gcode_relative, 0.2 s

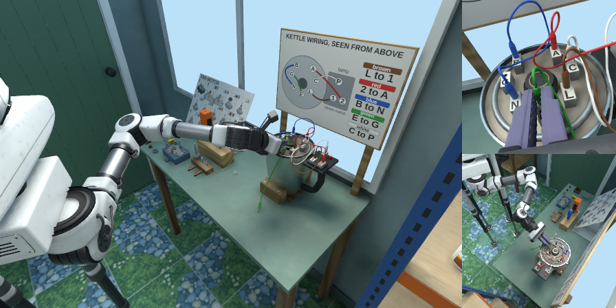R 837 208 240, 80 38 -48, 43 -90 0, 7. Base. Camera 503 -428 726, 19 78 -60, 96 -27 -5

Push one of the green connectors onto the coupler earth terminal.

G91 G1 X-0.3 Y0.8 Z-4.8 A0.0 B0.0 C0.0 S0.3
